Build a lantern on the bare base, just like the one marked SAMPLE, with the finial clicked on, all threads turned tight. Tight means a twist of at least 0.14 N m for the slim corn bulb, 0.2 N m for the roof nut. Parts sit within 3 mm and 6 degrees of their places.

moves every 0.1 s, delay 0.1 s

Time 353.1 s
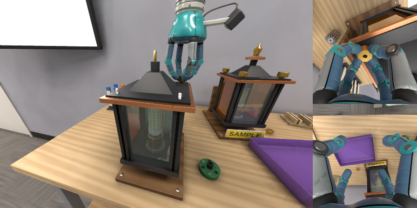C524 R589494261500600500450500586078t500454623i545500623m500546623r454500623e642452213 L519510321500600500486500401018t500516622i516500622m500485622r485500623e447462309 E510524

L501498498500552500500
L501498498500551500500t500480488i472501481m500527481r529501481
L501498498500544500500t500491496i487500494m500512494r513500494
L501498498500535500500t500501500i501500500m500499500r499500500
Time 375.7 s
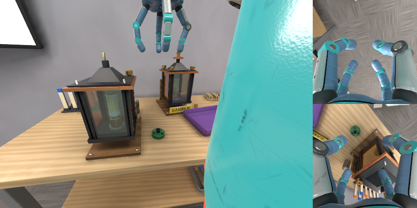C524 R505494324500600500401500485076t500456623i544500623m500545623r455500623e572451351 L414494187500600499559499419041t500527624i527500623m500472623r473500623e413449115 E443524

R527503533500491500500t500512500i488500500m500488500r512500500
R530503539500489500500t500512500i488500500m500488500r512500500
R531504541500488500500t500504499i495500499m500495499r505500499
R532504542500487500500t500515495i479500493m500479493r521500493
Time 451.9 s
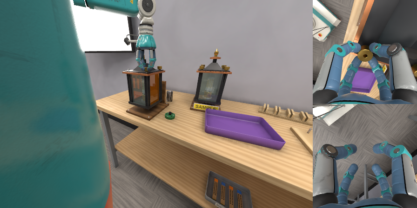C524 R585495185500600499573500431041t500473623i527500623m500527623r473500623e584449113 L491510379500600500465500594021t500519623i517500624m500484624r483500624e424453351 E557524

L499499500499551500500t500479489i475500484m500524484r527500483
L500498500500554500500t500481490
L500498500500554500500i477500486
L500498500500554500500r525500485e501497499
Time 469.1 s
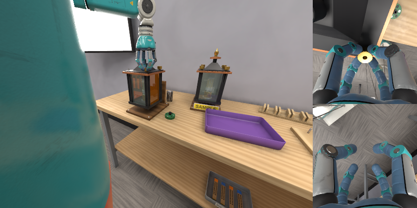C524 R585495185500600499573500431041t500473623i527500623m500527623r473500623e584449113 L491511380500600500599500512018t500515623i515500622m500484623r484500622e424454351 E557524

L499497498500554500500
L499497499499554501500
L499497499499554501500e500497499
L498497499500554500500
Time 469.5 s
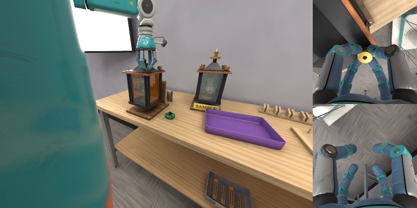C524 R585495185500600499573500431041t500473623i527500623m500527623r473500623e584449113 L491511379500600500577500436018t500515623i515500622m500484623r484500622e424453351 E557524

L498497499500555500500
L498497499499555501500
L498498499499555501500
L498498499499555500500
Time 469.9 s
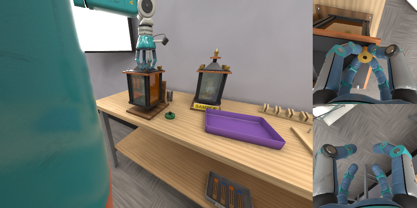C524 R585495185500600499573500431041t500473623i527500623m500527623r473500623e584449113 L491511379500600500516500401018t500514622i515500622m500483623r483500622e423453350 E557524

L498498501500555500500m500534476
L498498501500552501500
L498498502500545501500
L499499502499532500500t500479486m500535474r531500478
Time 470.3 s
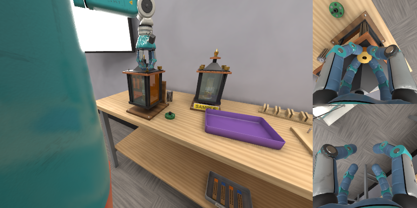C524 R585495185500600499573500431041t500473623i527500623m500527623r473500623e584449113 L491511379500600500439500420018t500514622i515500622m500483623r483500622e423453351 E557524

L499499501500517500500
Lm500534475
hold
L499498502500501500500
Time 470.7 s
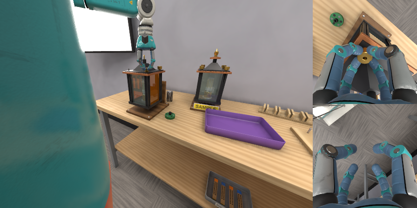C524 R585495185500600499573500431041t500473623i527500623m500527623r473500623e584449113 L491511379500600500433500426018t500513622i514500621m500482623r483500622e423453351 E557524

hold
Lt500480487i472500480m499535475
L499499503500504500500
L499499503500516500500
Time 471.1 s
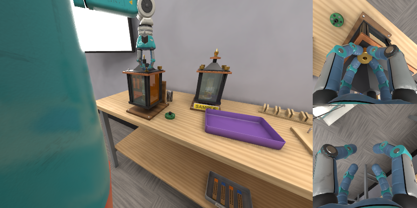C524 R585495185500600500573500431041t500473623i527500623m500527623r473500623e584449113 L491511379500600499428500430018t500513622i513500621m500482624r483500622e423454351 E557524

L499498502500523500500
L500499503500516500500i473499480m499535474r532499477
L500499502i471499480m499536473r532499477
Li471499479m499535473r531499477
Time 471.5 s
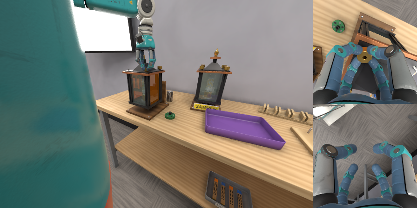C524 R585495185500600499573500431041t500473623i527500623m500527623r473500623e584449113 L491511379500600499417500445018t500514622i515500622m500483623r483500622e423454351 E557524

Li471499479m499535474r531499477
Lt500486492i480499488m499525485r522499487
Lt500496499i495500498m500507498r506500498
Lt500501500i501500500m500499500r499500500
Lt500502500i502500500m500498500r498500500
Lt500503499i502500499m500497499r497500499
Lt500505500i504500500m500495500r495500500
Lt500509500i508500500m500493500r492500501
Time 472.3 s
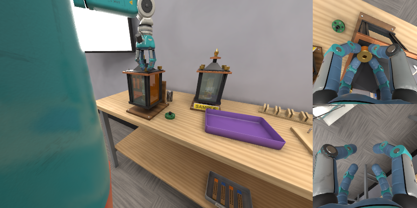C524 R585495185500600499573500431041t500473623i527500623m500527623r473500623e584449113 L491511379500600499416500445026t500519623i519500622m500479623r480500622e423454351 E557524

Li508500501m500494500r494500501
hold
Li502500500
Li501500500
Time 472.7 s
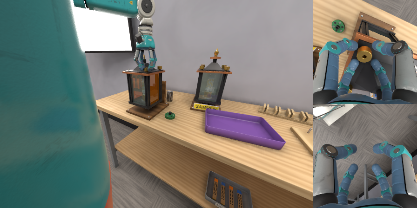C524 R585495185500600499573500431041t500473623i527500623m500527623r473500623e584449113 L491511379500600499416500445039t500526623i526500623m500474623r474500623e423454351 E557524

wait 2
L500499499501487500500
L500499499501474500500
L499498500500463500500
L499498500500454499500
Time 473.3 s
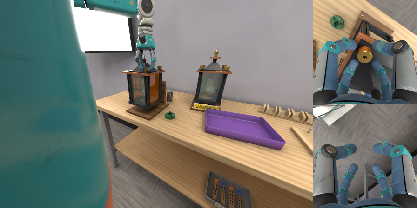C524 R585495185500600499573500431041t500473623i527500623m500527623r473500623e584449113 L491511379500600500434500425039t500526623i526500623m500474623r474500623e423454351 E557524

L500498500501451499500
L500497500501451500500
L500498499500450500500
L500499500501451500500
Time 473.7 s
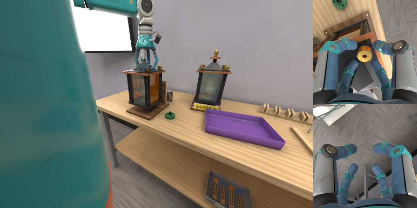C524 R585495185500600499573500431041t500473623i527500623m500527623r473500623e584449113 L491510379500600500512500401039t500526623i526500623m500474623r474500623e423454351 E557524

L499499500501451500500
L499499499501451499500
L499499499501450499500
L500499500500450499500t500497500i496500500m500505499r504500500
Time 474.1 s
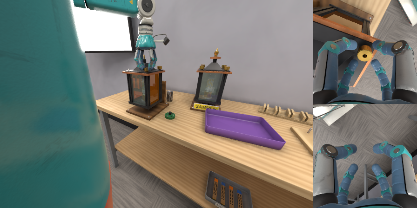C524 R585495185500600499573500431041t500473623i527500623m500527623r473500623e584449113 L491511379500600500577500436039t500526623i526500623m500474623r474500623e423454351 E557524

L500499500500451500500t500496500
L499500500501451500500t500496500i496500500m500505500r505500500e502497500
L500500500501451500500t500496500i495500500m500504500r505500500
L500500499501453499500t500496500m500504500r505500500
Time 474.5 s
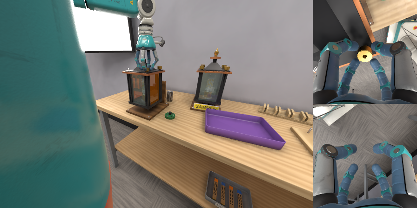C524 R585495185500600499573500431041t500473623i527500623m500527623r473500623e584449113 L491511380500600500600500497031t500522623i523500623m500478623r478500623e424453351 E557524

L499500499501459499500t500496500i495500500m500505500r505500500
L499499500500470500500t500496500i495500500m500505500r505500500
L500498500500496500500t500496500i495500500m500505500r503500500
L500499500500521500500t500501500i497500500m500505500r500500499
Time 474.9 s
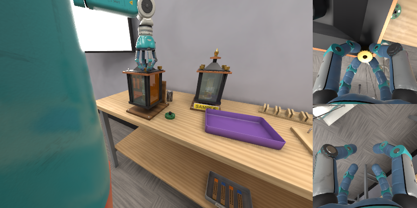C524 R585495185500600499573500431041t500473623i527500623m500527623r473500623e584449113 L491511379500600500589500546022t500518623i518500623m500483623r482500624e424453351 E557524

L499499500500538500500t500495498i492500496m500508496r509500496
L499499500499548500500t500486492i479500487m500521487r522500487
L500499500499551501500t500477486i469500478m500530478r532500478
L500498499500551500500t500477485i468500477m500531477r533500476
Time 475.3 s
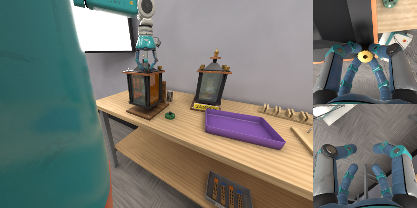C524 R585495185500600499573500431041t500473623i527500623m500527623r473500623e584449113 L491511380499600500598501478019t500518623i516500622m500485622r484500623e424453351 E557524

L501498499499552500500i470500478m500530478
L501498499499553500500m500528479r532500477
L500498499500553500500m500529479
L500498498500553500500i470500479
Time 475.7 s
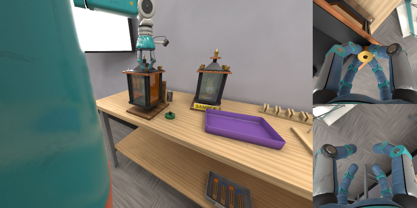C524 R585495185500600499573500431041t500473623i527500623m500527623r473500623e585449113 L491511380500600500554500416018t500517622i516500622m500486622r484500622e423453350 E557524

L500498498499553501500
L500498498499553501500
L500498497499553500500t500477486i468501477m500528480r530501479
L500498498499552500500
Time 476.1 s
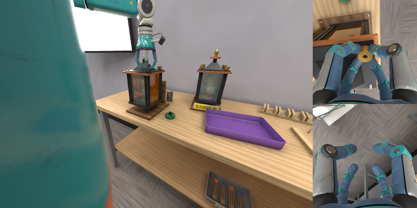C524 R585495185500600499573500431041t500473623i527500623m500527623r473500623e584449113 L491511380500600500479500402018t500517622i517500623m500485622r486500622e423454350 E557524

L501499498499545500500
L501499498500535500500i466501475m500530478r528501479
L500499498500520501500
Lt500479487i467501476r530501478
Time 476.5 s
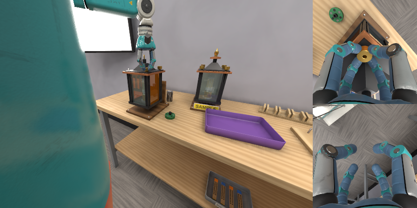C524 R585495185500600499573500431041t500473623i527500623m500527623r473500623e584449113 L491511380501600500435501424018t500516622i517500623m500485622r486500622e423454351 E557524

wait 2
Lt500483491i473501484m501523486r523501486
Lt500494497i490500496m500509496r509500496
Lt500501500i501500500m500499500r499500500
Lt500502500i502500500m500498500r498500500
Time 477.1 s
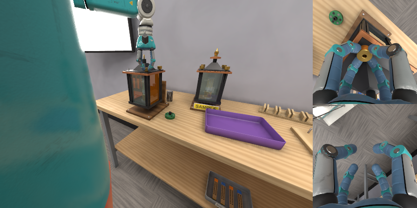C524 R585495185500600499573500431041t500473623i527500623m500527623r473500623e584449113 L491511380500600500433500426020t500518622i519500623m500484623r485500623e423454351 E557524

hold
Lm500500499
L500499499t500503500i503500500m500499499r498500499
L500496499t500507501i507500500m500491500r490500500
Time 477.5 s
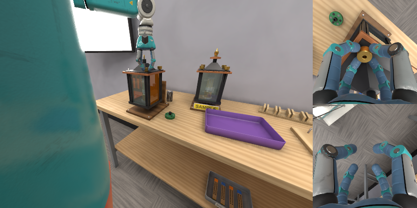C524 R585495185500600499573500431041t500473623i527500623m500527623r473500623e584449113 L491511379500600500433500426026t500520622i521500623m500481622r481500623e423454351 E557524

L499493499i507500500m500490500r488500500
L498486497t500505501r491500501
L495481492m500497500r497500500
L490483480
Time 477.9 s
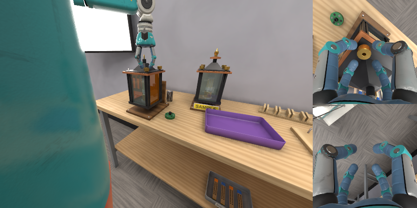C524 R585495185500600499573500431041t500473623i527500623m500527623r473500623e584449113 L489505377500600500433500426041t500526623i527500623m500472623r472500623e422452349 E557524

L486488471t500501500r501500500
L485492472
L489494479
L494497489m500500501
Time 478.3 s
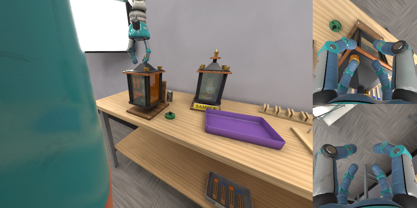C524 R585495185500600499573500431041t500473623i527500623m500527623r473500623e585449113 L484502366500600500433500426041t500527623i527500623m500473623r473500623e415444342 E557524

hold
hold
hold
hold
B503500494
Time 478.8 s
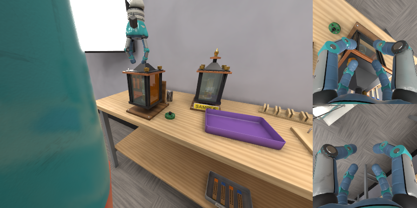C524 R585495185500600499573500431041t500473623i527500623m500527623r473500623e584449113 L484502366500600500433500426041t500527623i527500623m500472624r473500623e415444342 E557524

B508500485
L501499500 B513500472
R501499500 L502499500 B518499461
R500499499 B523498452
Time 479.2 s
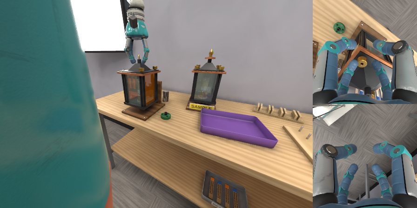C524 R585495185500600499573500431041t500473623i527500623m500527623r473500623e585449113 L484502366500600500433500426041t500527623i527500623m500473624r473500623e415444342 E557524

L501499500500501500500 B528497445
L502499500 B532497440
B535496435
B537495432
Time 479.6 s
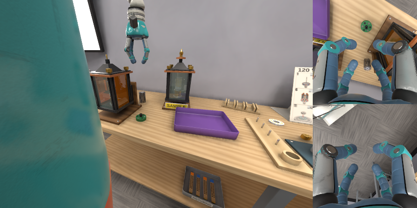C524 R585495185500600499573500431041t500473623i527500623m500527623r473500623e582449111 L484502366500600500432500427041t500527623i527500623m500473624r473500623e421444345 E557524

B539493432
B539492437
B538491441
B538489445
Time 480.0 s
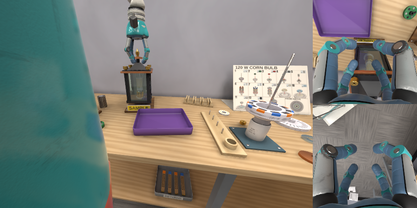C524 R585495185500600499573500431041t500473623i527500623m500527623r473500623e584449113 L484502366500600500432500426041t500527623i527500623m500473624r473500623e415444342 E557524

B536487450
B533486454
B529485461
B525484471
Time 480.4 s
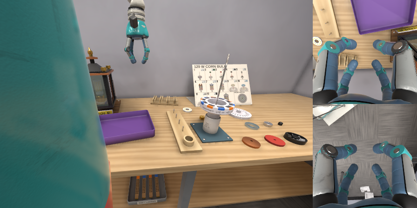C524 R585495185500600499573500431041t500473623i527500623m500527623r473500623e584449113 L484502366500600500432500426041t500527623i527500623m500473624r473500623e415444342 E557524

L499499499 B520482481
R500499499 B515481490
B509480500
B503479512
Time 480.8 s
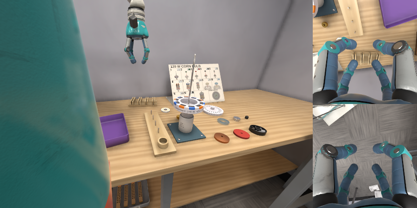C524 R585495185500600499573500431041t500473623i527500623m500527623r473500623e584449113 L484503366500600500432500427041t500527623i527500623m500473624r473500623e415444342 E557524

R498498499 L496498499
Le498502500
hold
hold
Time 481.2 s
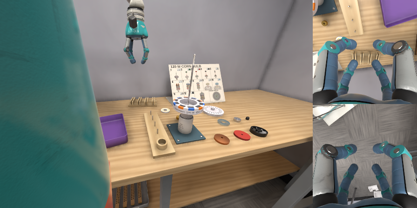C524 R585495185500600499573500431041t500473623i527500623m500527623r473500623e584449113 L484502366500600500432500427041t500527623i527500623m500473624r473500623e415444342 E557524

L500499500500499500500
hold
hold
L510507502500490500500 B500500500
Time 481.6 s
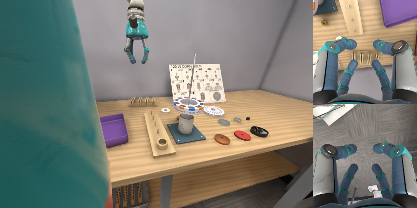C524 R586495185500600499573500431041t500473623i527500623m500527623r473500623e584449113 L484502366500600500433500426041t500527623i527500623m500473624r473500623e415444342 E557524

L522515503500479500500
L532522507500471500500
R499499498 L536524506501466499500
R497498496 L538525504498464499500
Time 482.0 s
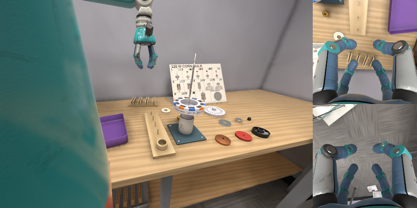C524 R586495185500600499573500431041t500473623i527500623m500527623r473500623e584449113 L495510367500600499462499407041t500527623i527500623m500473624r473500623e425455352 E557524

L539526506494463500500
R500499500500501500500 L539527507491464500500
L537526506490464500500
R499499499500500500500 L534525505490464502500e537522507
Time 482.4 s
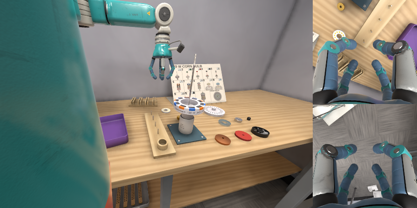C524 R585495184500600499572500431041t500473623i527500623m500527623r473500623e583448112 L512523370502599488517488402041t500527623i527500623m500473624r473500623e442468359 E557524

L534526506490464504500
R501499501 L535528507490465505500
R500499502 L531531507490468505500
L520537504494479503500
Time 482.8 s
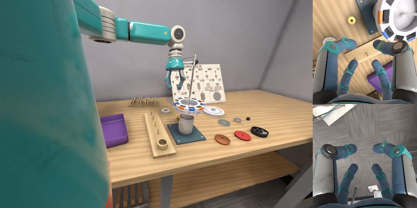C524 R586495185500600499572500431041t500473623i527500623m500527623r473500623e584449113 L528535372504596474566477428041t500527623i527500623m500473624r473500623e459479360 E557524

L508545501498491501500
L502548501
R500499500500499500500 L500546501500500500500
R500499500 L499539500
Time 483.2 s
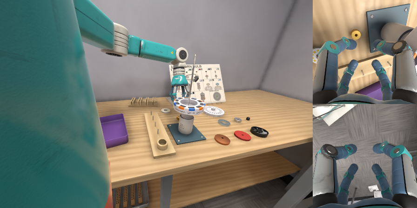C524 R586495185500600499573500431041t500473623i527500623m500527623r473500623e584449113 L532558373506595470575476439041t500527623i527500623m500473624r473500623e465490358 E557524

L499528499
L499514499
hold
L499499500
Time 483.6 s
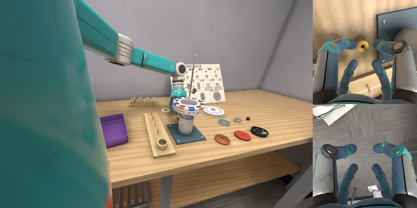C524 R586495185500600499573500432041t500473623i527500623m500527623r473500623e584449113 L532566373506595470575476439041t500527623i527500623m500473624r473500623e467494357 E557524

L499499500
L500500500t500495500i495500500m500505500r504500500
L502505499m500506500r505500500
L503511497t500495500i495500500m500506500
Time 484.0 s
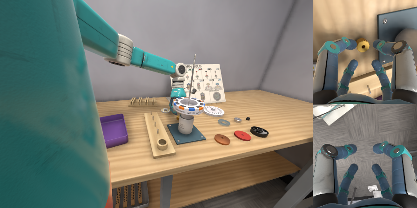C524 R586495185500600499573500432041t500473623i527500623m500527623r473500623e584449113 L533568373506595470575476439035t500524623i524500623m500476624r475500623e467495357 E557524

L502514498t500495500i494500500m500506500r505500500
L500513499t500495500i494500500m500506500r505500500
L500507500t500495500i494500500m500506500r505500500
Lt500495500i494500500m500506500r505500500
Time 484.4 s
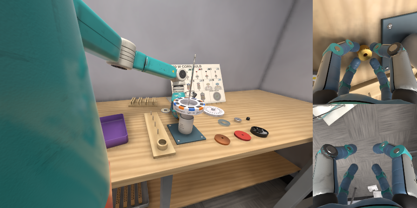C524 R586495185500600499573500432041t500473623i527500623m500527623r473500623e584449113 L533573372506595470575476439024t500519623i519500624m500481624r480500623e469498355 E557524

Lt500500499i494500500m500501500r501500500
Lt500493497i490500496m500511495r510500496
Lt500480488i473500482m500529481r528500483
Lt500474484i467500473m500536473r535500475
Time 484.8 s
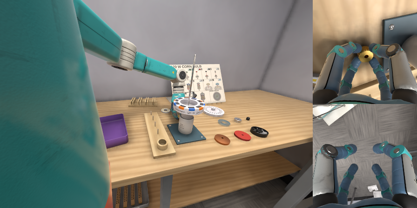C524 R586495185500600499573500432041t500473623i527500623m500527623r473500623e584449113 L533573372506595470575476439021t500517623i516500624m500483624r481500623e469498355 E557524

L499498499i468500474m500534474r533500476
L499496499t500477485i469500476r532500477
L499491500
L500486500m500533475
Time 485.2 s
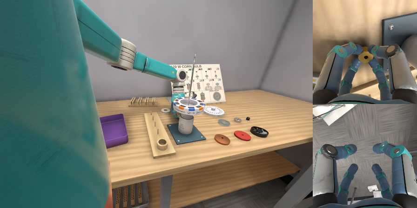C524 R586495185500600499573500432041t500473623i527500623m500527623r473500623e584449113 L533572372506595470575476439018t500516622i514500623m500484623r483500622e469497356 E557524

L500483500
L499482500
L499487500
Lt500476484i467500474m500535473r534500475
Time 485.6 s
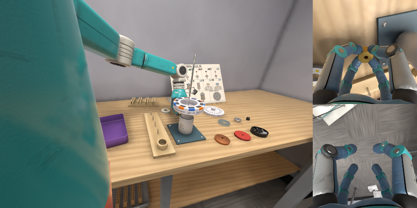C524 R586495185500600499573500432041t500473623i527500623m500527623r473500623e584449113 L533566372506595470575476439018t500516622i514500623m500484623r483500622e467494357 E557524

Lt500473481i464500469m500538468r537500470
Lt500471478i462500464m500541463r540500465
Lt500470477i461500462m500542460r541500463
hold
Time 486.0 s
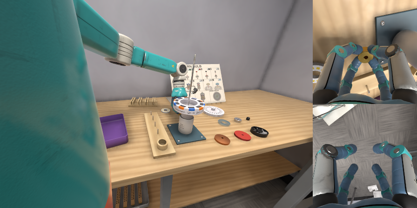C524 R586495185500600499573500432041t500473623i527500623m500527623r473500623e584449113 L533566372506595470575476439017t500515622i514500622m500484623r483500622e467494357 E557524

L500499499r540500463
hold
hold
hold
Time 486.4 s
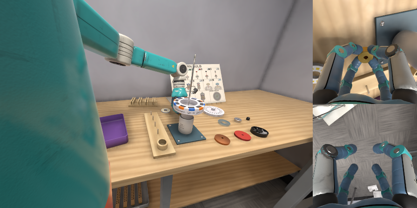C524 R586495185500600499573500432041t500473623i527500623m500527623r473500623e584449113 L533566372506595470575476439017t500515622i514500622m500484623r483500622e467494357 E557524

L499484499
L499467499
L499455500
L497449499
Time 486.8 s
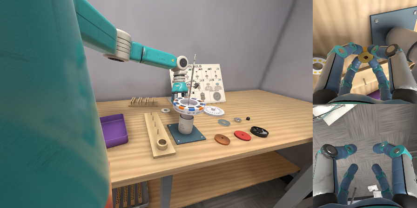C524 R586495185500600499573500432041t500473623i527500623m500527623r473500623e584449113 L533554372506595470575476439017t500515622i514500622m500484623r483500622e464488359 E557524

L488449497503500500500
L476454495507500501500
L465458494509500502500
L460463493510500503500
